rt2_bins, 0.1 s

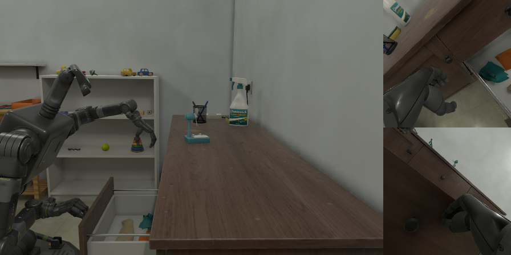R 304 21 480, 79 0 -62, 62 0 79, 0, tips 15 42 124, 21 52 125, 4 49 125, -12 51 122, -28 53 109. L 504 416 702, -11 0 -99, -99 0 11, 52, tips 15 -14 124, 21 -81 125, 4 -81 125, -13 -81 122, -27 -83 109. Base. Camera 706 -1235 1108, 3 98 -18, 100 -3 1

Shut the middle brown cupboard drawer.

0 130 128 128 128 128 128 255 128 128 128 128 128 128 128 128 128 128 128 128 128 128 128 128 128 128 128 128 128 117 128 128 128 128 128 128 128 128 128 128 128 128 128 128 128 128 128 128
